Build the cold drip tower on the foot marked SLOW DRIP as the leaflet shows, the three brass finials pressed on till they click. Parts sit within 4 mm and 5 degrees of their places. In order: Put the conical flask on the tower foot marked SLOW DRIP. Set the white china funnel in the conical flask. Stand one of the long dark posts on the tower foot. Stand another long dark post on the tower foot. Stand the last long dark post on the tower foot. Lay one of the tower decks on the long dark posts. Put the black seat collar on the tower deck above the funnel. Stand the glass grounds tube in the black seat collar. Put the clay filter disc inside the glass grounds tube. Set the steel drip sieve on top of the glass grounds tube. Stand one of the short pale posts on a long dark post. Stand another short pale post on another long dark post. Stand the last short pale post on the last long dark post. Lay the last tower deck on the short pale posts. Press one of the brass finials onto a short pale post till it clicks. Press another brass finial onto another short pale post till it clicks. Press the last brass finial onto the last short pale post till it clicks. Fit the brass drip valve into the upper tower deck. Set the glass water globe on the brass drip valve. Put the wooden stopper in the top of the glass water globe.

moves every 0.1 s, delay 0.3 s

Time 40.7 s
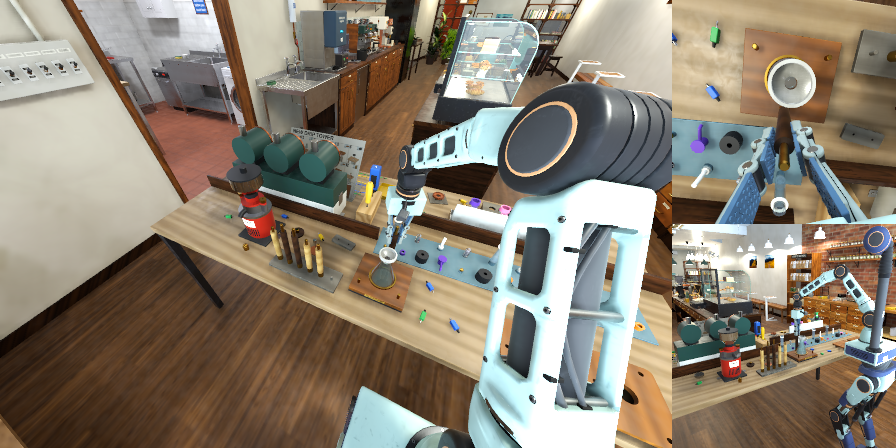C544 R552634375500600500400500504025e558521298 E525544

R500493500
R500484500
R500472500
R500463500500500500506
R500458500
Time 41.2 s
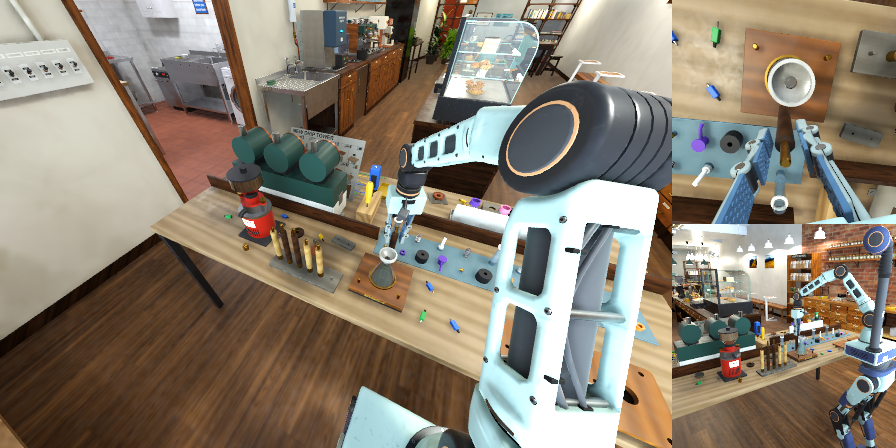C544 R552632375500600500400500504034e558521298 E525544

R500460500
R500469500499499500500
R497479500
R489483500500497500500
R478484500500494500500
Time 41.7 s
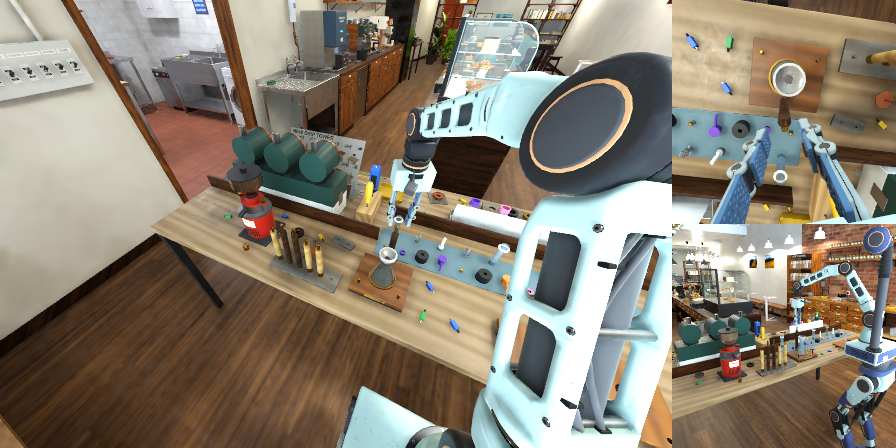C544 R553612375500600501400500504040e557516291 E525544

R466488500500492500500
R458493501500491500500
R463496500500493500500
R472499500499494500500
R478500500500495500500
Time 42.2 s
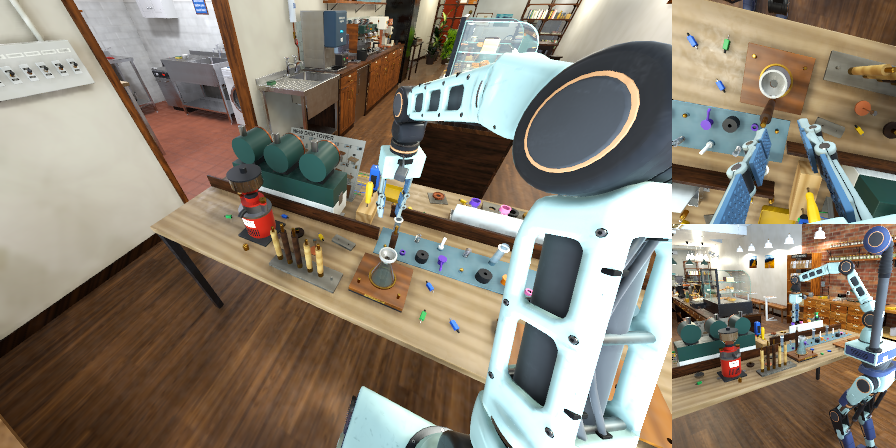C544 R541604375500600500400500494040e554514290 E525544

R476500501500495500500
R465500500500493500500
R454501501500490500500e489507510
R449501500500489500500
R448500500500489501500
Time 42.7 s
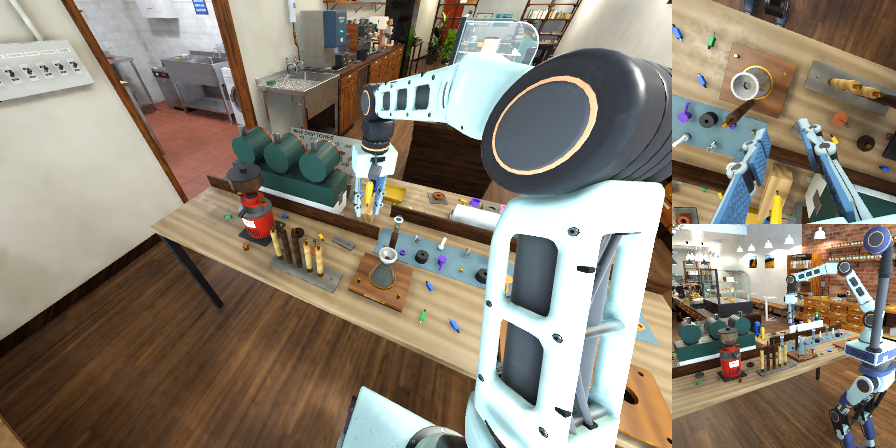C544 R525603375500600500402500483040e548515292 E525544

R451500501500490501500
R455500500500491500500
R467500500500493500500
R477500500500495500500
R478501501501495501500
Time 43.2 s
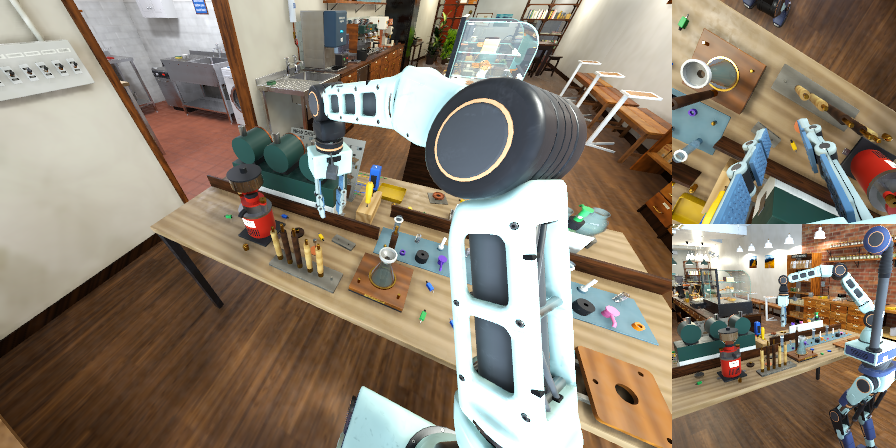C544 R498603375500600499407500464040e540520298 E525544

R472503501501494501500
R464511500500492500500
R460521500500491500500
R467532500500492500500
R479537500500494500500
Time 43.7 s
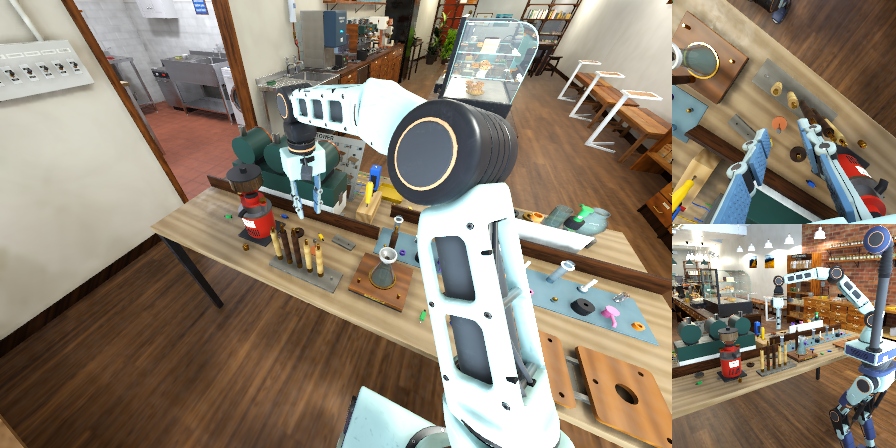C544 R482604375500600500412500453040e532525302 E525544

R491532501500496501500
R497522501
R500510500
hold
hold
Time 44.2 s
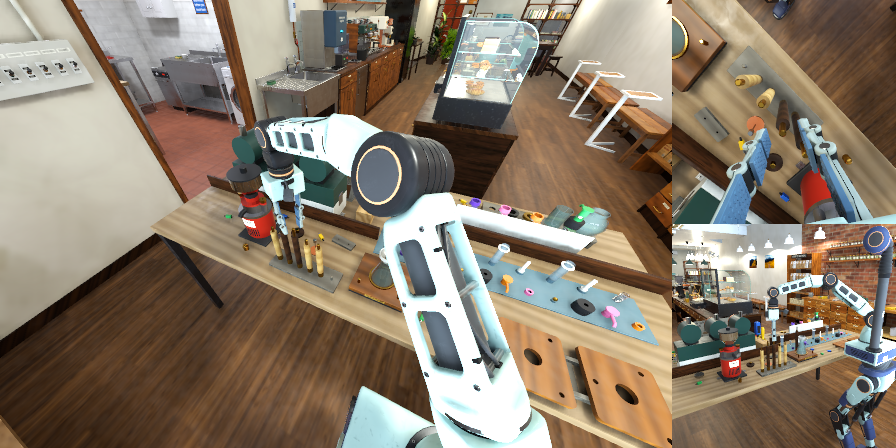C544 R470621375500600499418500443040e523534308 E525544

hold
R500509500
R501519501501500500500
R501527502
R501529502
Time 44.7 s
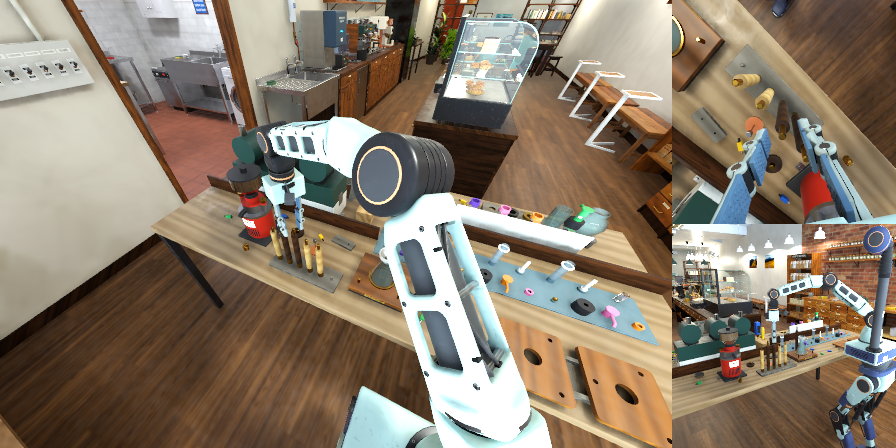C544 R470623375500600500418500443040e523535308 E525544

R500525501
R500517500
R500508499
hold
R500500500
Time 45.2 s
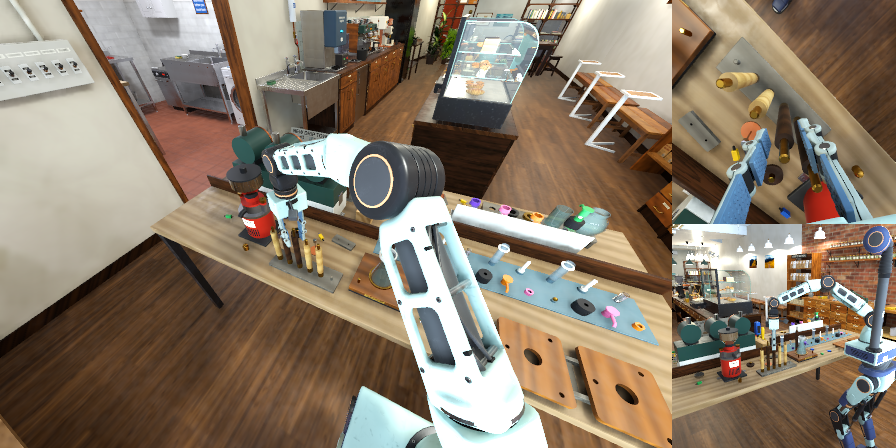C544 R470636376500600500418500443040e523538311 E525544

R500500501500500500470
hold
hold
hold
hold
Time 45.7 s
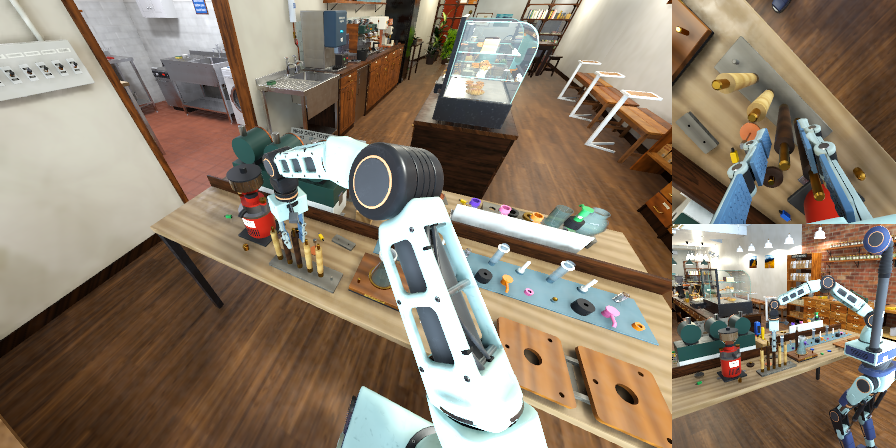C544 R470638376500600500418500443035e523539311 E525544

hold
R499499499
R500494499
R500488500
R500483500
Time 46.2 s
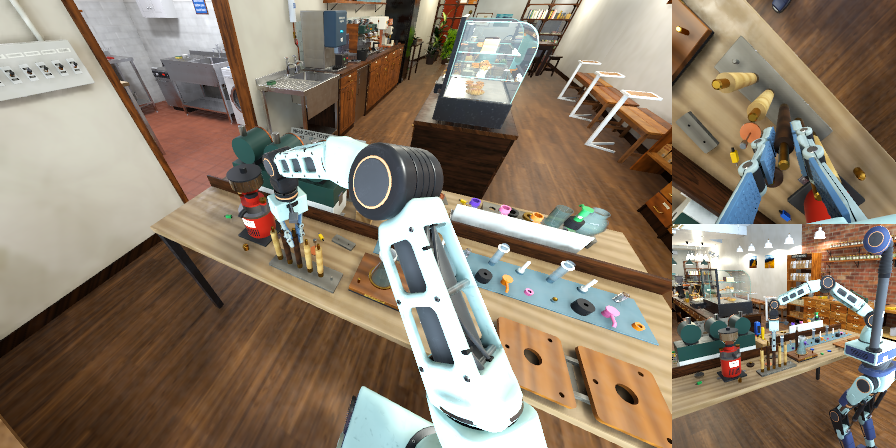C544 R470638376500600500418500443021e523539311 E525544

R500481500
R500482500
R500485500
R500491500
hold
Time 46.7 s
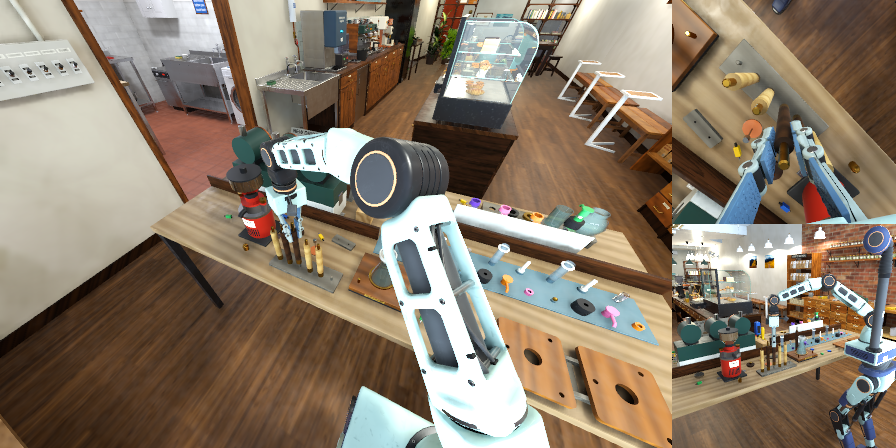C544 R470630376500600500418500443021e523537310 E525544

hold
hold
R498497494500501500500
R496493486499503499500
R499490476498503498500
R504491470497502498500
